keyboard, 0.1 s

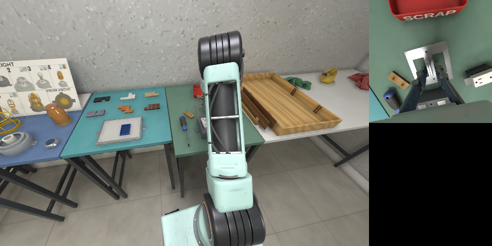R 139 515 646, 0 100 0, 98 0 18, 25. Base. Camera 549, 0 71 70, 100 0 0

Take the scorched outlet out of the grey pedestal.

> r6
